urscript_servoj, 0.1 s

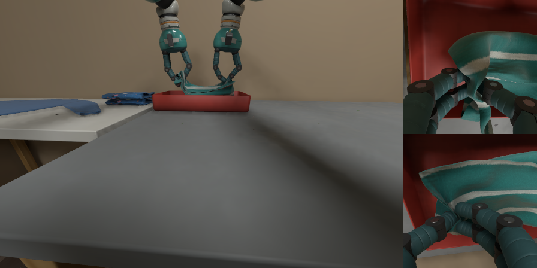R joints 123 31 -65 36 84 -91 -54, 718 -76 904, 16 9 -98, 6 99 10, 0, tips 0 -23 143, 12 -8 143, -12 -9 142. L joints 129 30 -85 28 -75 86 -66, 723 80 904, 13 -11 -98, -5 -99 11, 0, tips 0 12 145, 12 -4 147, -12 -4 147. Torso joints 343. Base. Head 0 22. Camera 183 0 902, 93 0 -37, 0 -100 0
servoj([2.1520, 0.5393, -1.1418, 0.6291, 1.4673, -1.5796, -0.9402]) # right
rq_move(255) # right
set_thumb([0.000, -0.023, 0.143]) # right
set_index([0.012, -0.008, 0.143]) # right
set_middle([-0.012, -0.009, 0.142]) # right
servoj([2.2455, 0.5184, -1.4855, 0.4917, -1.3168, 1.4933, -1.1556]) # left
rq_move(255) # left
set_thumb([0.000, 0.012, 0.145]) # left
set_index([0.012, -0.004, 0.147]) # left
set_middle([-0.012, -0.004, 0.147]) # left
set_torso([0.343])
set_base([0.000, 0.000, 0.0000])
set_head([-0.0013, 0.3837])

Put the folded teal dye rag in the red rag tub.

servoj([2.1304, 0.5285, -1.1426, 0.6230, 1.4594, -1.5670, -0.9433]) # right
set_thumb([0.000, 0.001, 0.132]) # right
set_index([0.012, -0.023, 0.132]) # right
set_middle([-0.012, -0.023, 0.132]) # right
servoj([2.2227, 0.5078, -1.4907, 0.4863, -1.3227, 1.4766, -1.1572]) # left
set_thumb([0.000, -0.020, 0.125]) # left
set_index([0.012, 0.021, 0.131]) # left
set_middle([-0.012, 0.023, 0.131]) # left
set_base([0.000, 0.000, -0.0002])
set_head([-0.0014, 0.3859])
